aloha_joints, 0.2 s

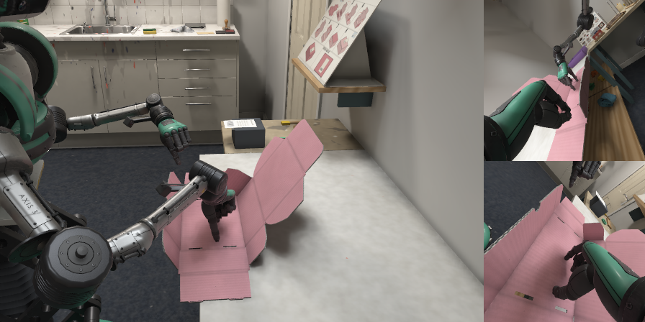R joints 41 45 -51 104 69 -58 -35, 468 -95 817, 12 -3 -99, 26 96 0, 41, tips 14 10 125, 14 88 126, 6 44 72, -10 40 64, -21 40 58. L joints 3 37 2 106 103 -74 -82, 420 182 879, 23 -50 -83, -6 85 -53, 0, tips 14 -38 125, 18 -49 125, 6 -44 72, -10 -40 64, -21 -39 58. Torso joints 262. Base. Camera 279 -937 1415, 26 86 -43, 96 -28 1
[0.058, 0.647, 0.035, 1.849, 1.794, -1.296, -1.426, 0.00, 0.014, -0.038, 0.125, 0.018, -0.049, 0.125, 0.006, -0.044, 0.072, -0.010, -0.040, 0.064, -0.021, -0.039, 0.058, 0.720, 0.783, -0.891, 1.820, 1.199, -1.020, -0.618, 0.43, 0.014, 0.010, 0.125, 0.014, 0.088, 0.126, 0.006, 0.044, 0.072, -0.010, 0.040, 0.064, -0.021, 0.040, 0.058, 0.262, 0.000, 0.000, 0.000]

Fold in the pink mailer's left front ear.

[-0.033, 0.612, 0.050, 1.817, 1.800, -1.291, -1.546, 0.00, 0.015, -0.042, 0.124, 0.018, -0.050, 0.125, 0.006, -0.044, 0.072, -0.010, -0.041, 0.063, -0.021, -0.039, 0.058, 0.709, 0.782, -0.895, 1.804, 1.203, -1.009, -0.635, 0.51, 0.015, 0.003, 0.125, 0.015, 0.091, 0.126, 0.006, 0.044, 0.072, -0.010, 0.040, 0.064, -0.021, 0.040, 0.057, 0.262, 0.000, 0.000, 0.000]
